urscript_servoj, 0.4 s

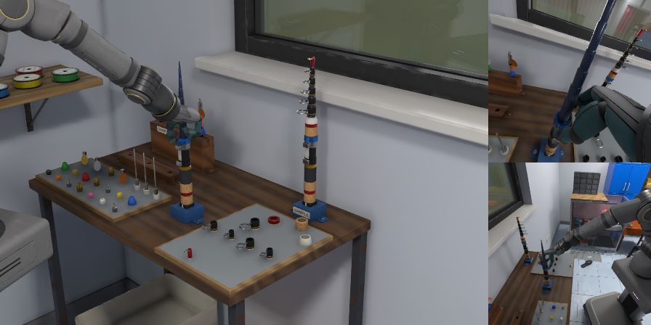R joints -1 32 -24 104 88 14 -43, 588 -137 203, 32 33 -89, 72 -69 0, 24, tips 13 14 104, 12 65 106, 5 37 62. Torso joints 563. Base. Camera -677 -905 748, 83 41 -38, 43 -90 -2
servoj([-0.0212, 0.5620, -0.4268, 1.8101, 1.5333, 0.2494, -0.7513])
rq_move(178)
set_thumb([0.013, 0.014, 0.104])
set_index([0.012, 0.065, 0.106])
set_middle([0.005, 0.037, 0.062])
set_torso([0.563])
set_base([0.000, 0.000, 0.0000])

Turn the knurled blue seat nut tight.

servoj([0.2856, 0.8752, -0.3601, 1.2608, 1.2262, 1.0608, -1.0904])
rq_move(177)
set_thumb([0.013, 0.014, 0.105])
set_index([0.012, 0.064, 0.106])
set_middle([0.005, 0.037, 0.061])
set_base([0.000, 0.000, -0.0002])
